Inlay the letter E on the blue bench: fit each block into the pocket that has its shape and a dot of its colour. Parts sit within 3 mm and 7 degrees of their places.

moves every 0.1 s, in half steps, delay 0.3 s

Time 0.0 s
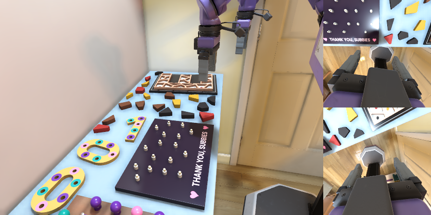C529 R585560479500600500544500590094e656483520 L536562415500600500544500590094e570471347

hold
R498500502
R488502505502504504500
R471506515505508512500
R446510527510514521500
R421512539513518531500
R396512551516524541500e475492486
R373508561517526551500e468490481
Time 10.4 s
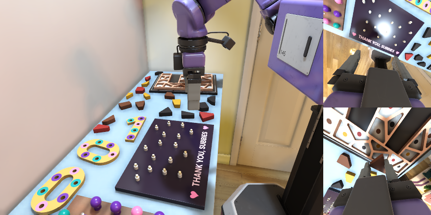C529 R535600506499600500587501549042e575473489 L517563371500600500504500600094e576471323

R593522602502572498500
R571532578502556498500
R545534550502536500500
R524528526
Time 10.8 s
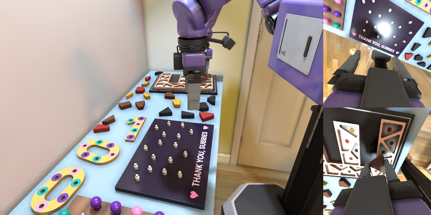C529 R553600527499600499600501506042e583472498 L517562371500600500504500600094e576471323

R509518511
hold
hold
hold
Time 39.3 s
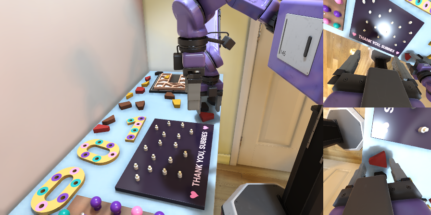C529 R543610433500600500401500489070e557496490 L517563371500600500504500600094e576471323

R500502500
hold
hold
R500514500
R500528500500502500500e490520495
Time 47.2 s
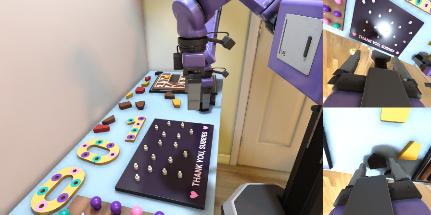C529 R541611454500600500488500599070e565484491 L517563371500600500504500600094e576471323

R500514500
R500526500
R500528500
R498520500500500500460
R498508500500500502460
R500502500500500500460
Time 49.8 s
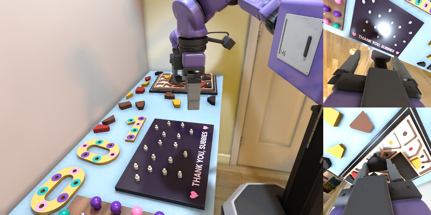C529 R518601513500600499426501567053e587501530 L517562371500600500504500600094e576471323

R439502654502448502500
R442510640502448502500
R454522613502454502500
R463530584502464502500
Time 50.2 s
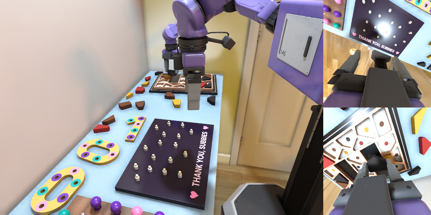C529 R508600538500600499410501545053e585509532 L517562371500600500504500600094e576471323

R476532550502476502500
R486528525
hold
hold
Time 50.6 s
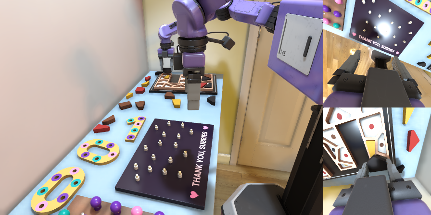C529 R502603555500600500403501523053e576518528 L517563371500600500504500600094e576471323

R498502498500500500500
hold
hold
R500500500
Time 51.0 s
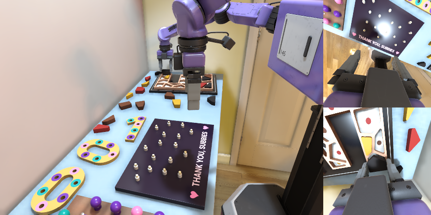C529 R501606557500600500402500519053e573522527 L517562371500600500504500600094e576471323

hold
R502502500496500500500
R502504498492500503500
R502510500
R500512500494500503500
R500514498
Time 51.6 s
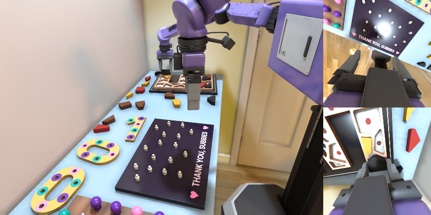C529 R500606557500600500402500519053e573522526 L517563371500600500504500600094e576471323

R500516498
R500516498
R500516500
hold
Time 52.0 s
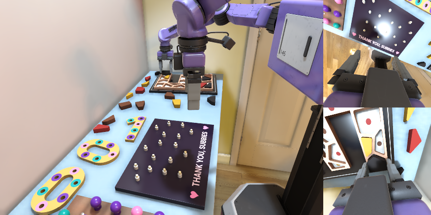C529 R501608557499600496402500519053e573524527 L517562371500600500504500600094e576471323

hold
hold
hold
R500500500500500498510
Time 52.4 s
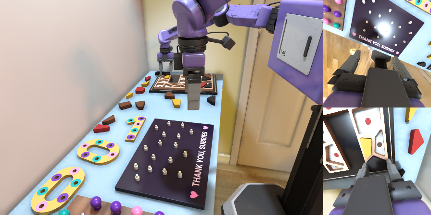C529 R501610557499600496402500519053e573525526 L517563371500600500504500600094e576471323

R500500500500500498505
hold
R500500500500500500500
R500498500
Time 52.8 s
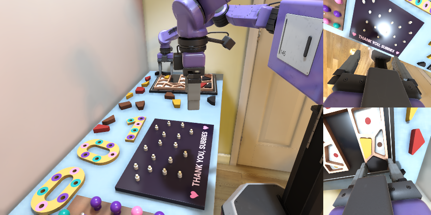C529 R501610557499600496402500519061e572525526 L517562371500600500504500600094e576471323

R502484500504500500500
R502468502508502499500
R514456501508514499500
R530452497506530499500
R554452495502554500500e568446540
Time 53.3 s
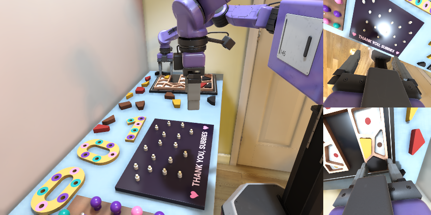C529 R501610557499600496402500519058e572525526 L517563371500600500504500600094e576471323

R576452491500574500469e591446548
R593454488500588498500e607458553
R603456485500594498500e623470551
R609462482498596498500e631490549
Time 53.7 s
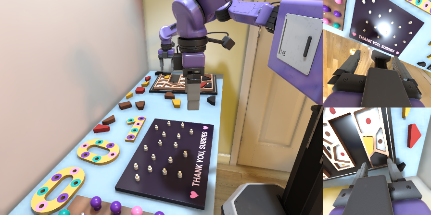C529 R504603557499600500405499531058e578518529 L517563371500600500504500600094e576471323

R611468482498596498500e643526548
R599478483498586498500e634572542
R579488481498572498500e615640530
R559494481498560498500e586672514
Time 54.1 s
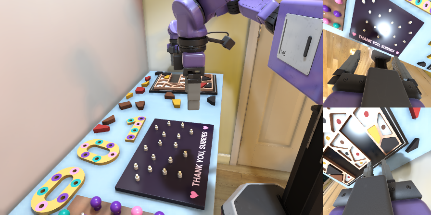C529 R518596555500600501429499570027e595512537 L517563371500600500504500600094e576471323

R549498484500554498500e564662498
R547502490502550498500e551618489
R548506498502544498500e545568490
R536506503502530498500
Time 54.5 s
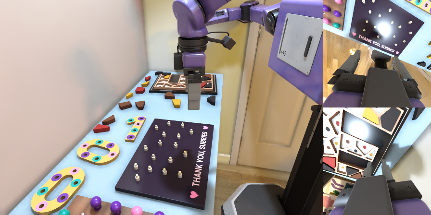C529 R532593553499600499463500593027e615528543 L517562371500600500504500600094e575471323

hold
hold
hold
hold
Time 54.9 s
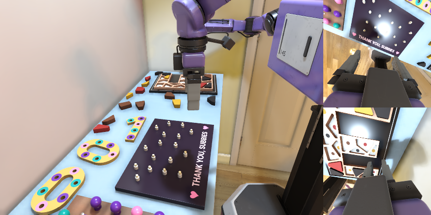C529 R538594551500600500486500599027e621543541 L517563371500600500504500600094e576471323

hold
B502500500
B512500502
B526500505
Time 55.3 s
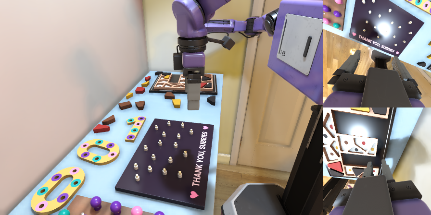C529 R539594552500600500489500599027e622543541 L517563371500600500504500600094e576471323

R494502499500500500500 B542500509
B553501513
B561501514
B562501514
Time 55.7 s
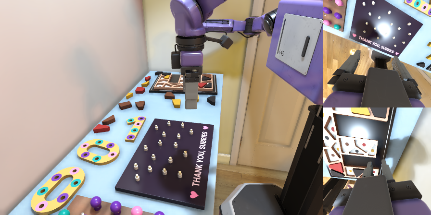C529 R536593552500600500489500599027e617543542 L514562371499600500504500600094e571471323

R502498500 B558501511
B549501510
B537500506
B521500503
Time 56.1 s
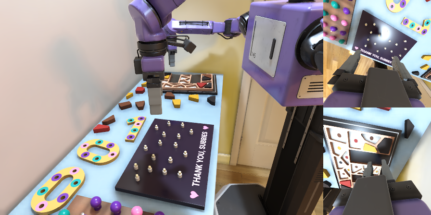C529 R502594548500600500485500599027e583543541 L488563367500600500500500600094e546471321

hold
hold
hold
hold
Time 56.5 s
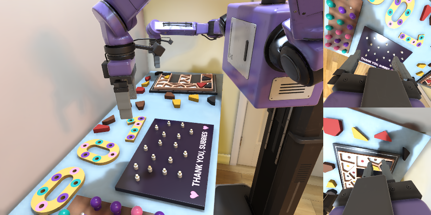C529 R486594547501600500483500599027e571543541 L475563365501600500499500600094e537471320

hold
hold
hold
hold
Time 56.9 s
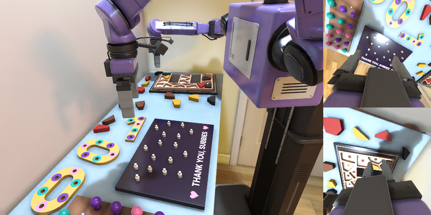C529 R488594546500600500483500598027e571543541 L477562365500600500498500600094e538471320

hold
hold
hold
R500500526e498488502
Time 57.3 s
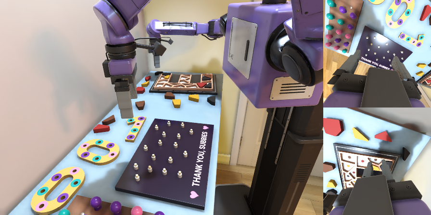C529 R487594546500600500483500599027e571543541 L476562365500600500498500600094e537471320

R501500556e496478504
R503514596e491460507
R503532620500498500500e480456506
R502550630e466440507
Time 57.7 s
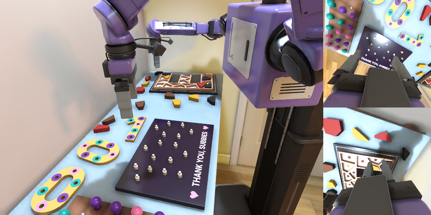C529 R487594547500600500483500599027e571543541 L476563365500600500498500600094e537471320

R501560628500496500500
R502560608
R501554584
R499548554e447450489
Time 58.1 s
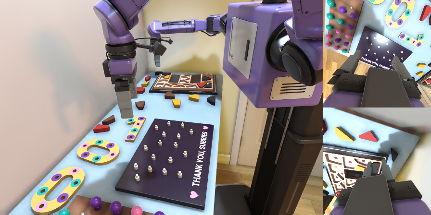C529 R488599565500600499482501598027e567534542 L476562365500600500498500600094e537471320

R499542530504500502500e459468492
R499534514e473478492
R499524506
R500514502
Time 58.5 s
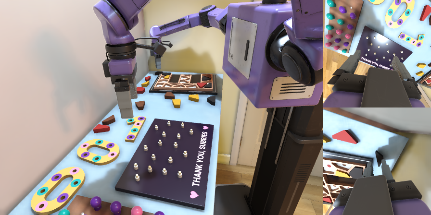C529 R488606576501600499481501598027e560526542 L476563365500600500498500600094e537471320

hold
hold
hold
R498502498
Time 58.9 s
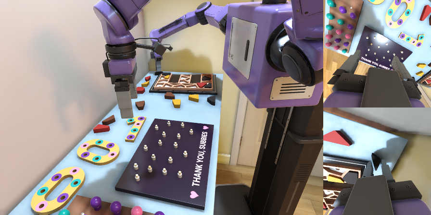C529 R488611578500600500481500598027e556523541 L476562365500600500498500600094e537471320

R498504498
R498512498
R498520500
R498520500
R500512500500500500473
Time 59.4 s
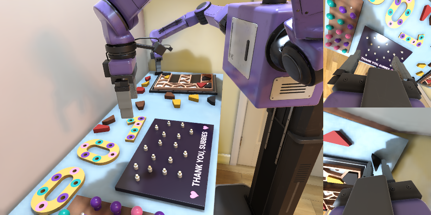C529 R488612578500600500481500598027e555523540 L476562365500600500498500600094e537471320

R500506500
hold
hold
R500498500
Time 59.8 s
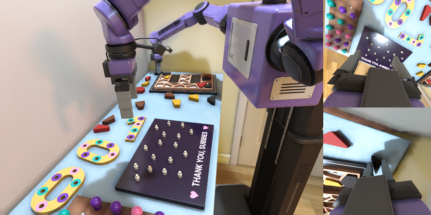C529 R487614578500600500481500598022e553523540 L476563365500600500498500600094e537471320

R500478500
R504456498500498500500
R518440480498486500500
R536436457498470500500e614620514
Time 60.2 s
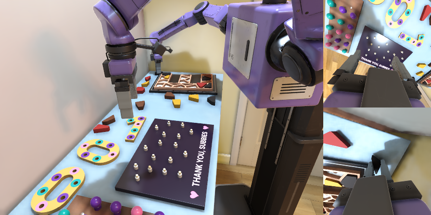C529 R487614578500600500481500598022e553523540 L476563365500600500498500600094e537471320

R562446424498448500500
R586454406500432500500
R614460400504422502500
R629466390504416502500e640616443
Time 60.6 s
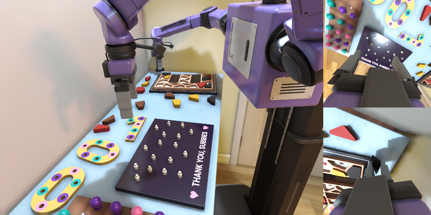C529 R490606574500600498473502596022e562528542 L476563365500600500498500600094e537471320

R636472381504412500500e637588436
R636480376502410498500e630566430
R630490378502410498500e626540429
R618502383500410498500e623512433
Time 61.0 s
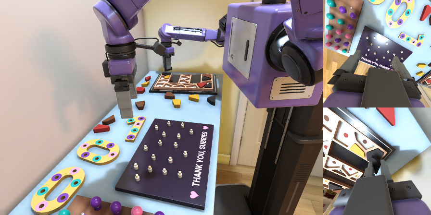C529 R505601558499600499437500578022e584553537 L476563365500600500498500600094e537471320

R600518401500422498500e605496440
R575530423500436498500e582486453
R548534452500458498500e553486469
R526530474e529484485
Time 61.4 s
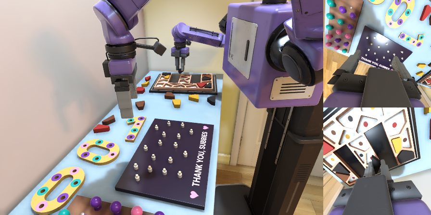C529 R524599540499600500409499542022e603562527 L476563365500600500498500600094e537471320

R511520489
hold
hold
hold
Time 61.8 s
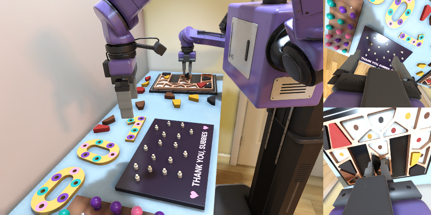C529 R531604532500600500402500520022e614560521 L476562365500600500498500600094e537471320

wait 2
R500502500
R502504500504500500500e504492502
R502508500506500499500e503486506
R502512500e503484506
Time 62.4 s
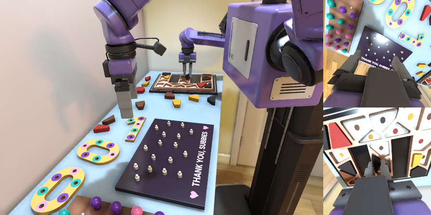C529 R532605532500600500402500519022e614560520 L476563365500600500498500600094e537471320

R500514500e503486506
R500516500e500490504
R500516500e500490504
R500516500e500492504
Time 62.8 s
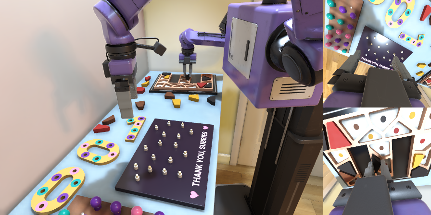C529 R532606532500600502402500519022e615558521 L476563365500600500498500600094e538472320

R500514500e500492504
R500510500e500496502
Re500498500
hold
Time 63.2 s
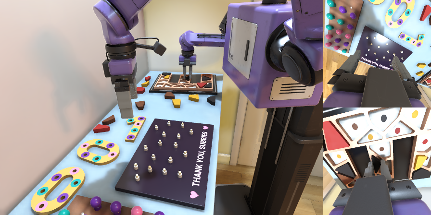C529 R532609532500600503402500519022e615557521 L476563365500600500498500600094e537471320

hold
hold
R500500500500500500510
R500500500500500500505
R500498500
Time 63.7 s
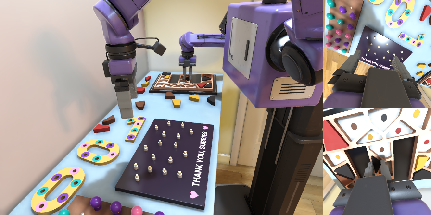C529 R532610532500600503402500519022e615556522 L476562365500600500498500600094e537471320

R500488498498500500500e501484508
R500474496494500501500e497466516
R487458485
R467448469
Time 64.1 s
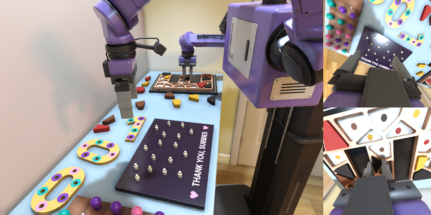C529 R532610532500600503402500519027e615556522 L476563365500600500498500600094e537471320

R433450442498502500500
R402460414500502500540
R380474392500504500540
R369488379500504500538
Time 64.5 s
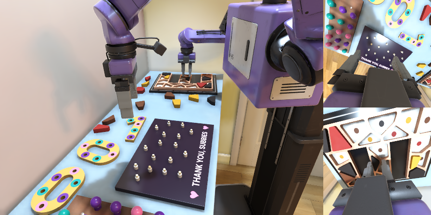C529 R529604529500600500402500520027e614551525 L476562365500600500498500600094e537471320

R366496371498504500500
R366498369498504500500
R366500367
R368500365500504500500
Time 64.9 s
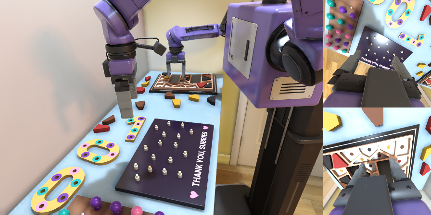C529 R512600514500600500402500521070e596543537 L476563365500600500498500600094e537471320

R367500363500504502500
R369500361500504502500
R373500357498504502500
R375500355498504502500
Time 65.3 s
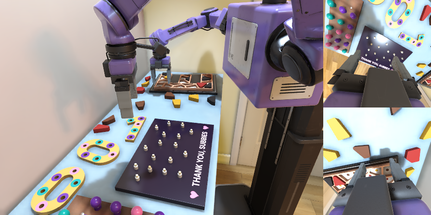C529 R489600492501600501403501523070e554526540 L476562365500600500498500600094e537471320

R376500350498504502500e344472375
R378500348498504502500e362486366
R380500346498504502500e379502360
R384500346498504502500e395512353
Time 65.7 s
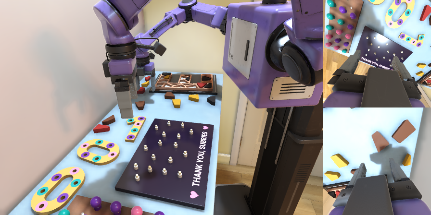C529 R473600474501600501403501525070e532517530 L476563365500600500498500600094e537471320

R386500345498504504500e408522344
R390502343498504504500e423530334
R396510349498504504500e439544331
R405518358498504502500
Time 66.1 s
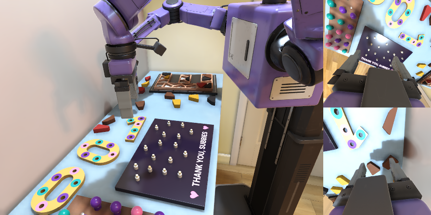C529 R455600451501600501404501527070e512516509 L476563365500600500498500600094e537471320

R425530382
R444542411498504502500
R465546445
R480544474
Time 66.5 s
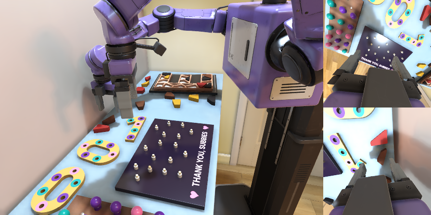C529 R439602429501600500404501529070e501522484 L476563365500600500498500600094e537471320

R489536493
R494526501
R498516502
R498508502
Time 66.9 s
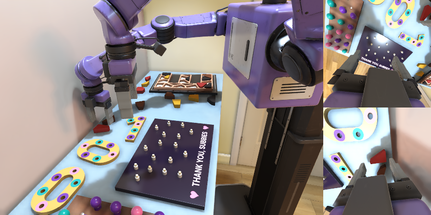C529 R434609419501600500405501531070e500531466 L476563365500600500498500600094e537471320

hold
hold
R500500500
hold
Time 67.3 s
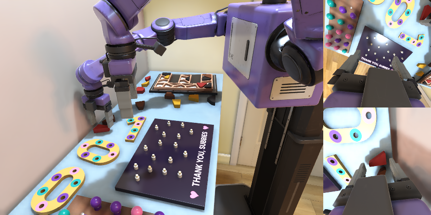C529 R433611419500600500405500531070e500532465 L476563365500600500498500600094e537471320

R500502500
R500512500
R498526502
R498528502500502500500
R500520502500502500460
R500510500500500500460
R500502500500500500460
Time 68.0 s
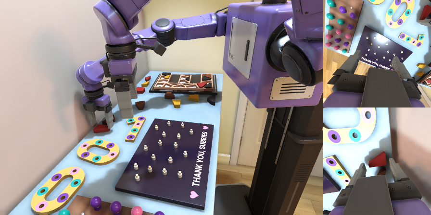C529 R433613419500600500405500531070e500533465 L476563365500600500498500600094e537471320

R500502500500500500490
R500502500500500500490
R502502500500500500490
Re499480490
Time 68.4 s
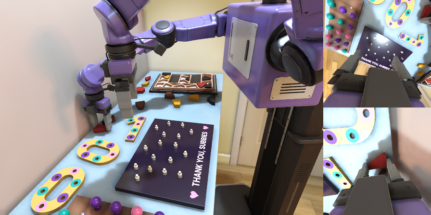C529 R433615420500600500405500531053e500534464 L476562365500600500498500600094e537471320

Re498470480
R500502500e501460470
Re503462468
Re505466465 Le498498500
Re507470463 Le498500500
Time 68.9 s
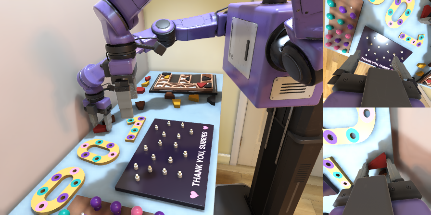C529 R434615420500600500405500531053e500533463 L476562365500600500498500600094e537471320

Re509474463
Re510476459
Re512480455
Re512484457
